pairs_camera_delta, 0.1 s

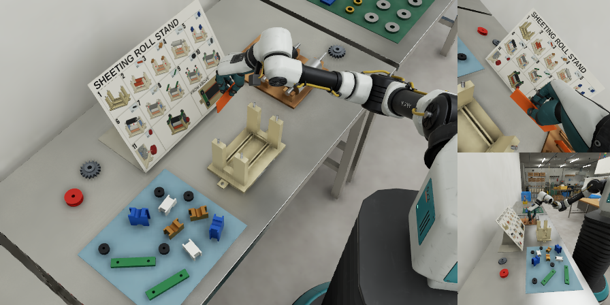R 3 -165 1422, -3 56 83, -94 -30 16, 0, tips 16 42 124, 21 56 126, 5 53 125, -12 49 121, -28 51 110. Base. Camera 1233, 0 -57 -82

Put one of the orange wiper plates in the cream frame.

position x=+12 y=+27 z=-44 rotation rx=+0.0 ry=+1.4 rz=+2.9 thumb thumb_x=+2 thumb_y=+36 thumb_z=-21 index index_x=-1 index_y=-27 index_z=-14 middle middle_x=+0 middle_y=-9 middle_z=-5 ring ring_x=+1 ring_y=-5 ring_z=-3 little little_x=+0 little_y=+1 little_z=+0 | base forward=+0 left=+0 turn_left=+0.0
